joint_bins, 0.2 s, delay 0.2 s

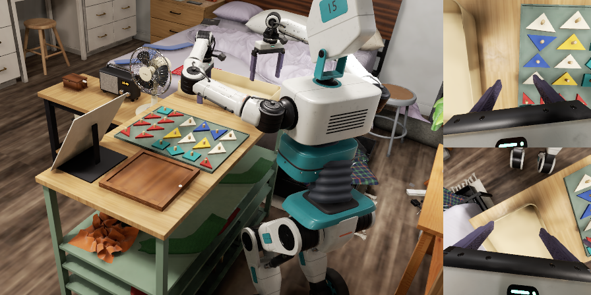R joints 107 11 -87 60 -79 104 -130, 544 -70 961, 0 0 -100, 0 100 0, 128. L joints 99 35 -84 71 -84 103 -98, 548 237 899, -4 -4 -100, -71 71 0, 88. Torso joints 228. Base. Camera -965 1003 1687, 74 -43 -52, -46 -89 8

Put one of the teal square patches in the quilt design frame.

128 128 128 128 128 128 128 255 124 129 128 108 125 119 174 79 128 128 128 128
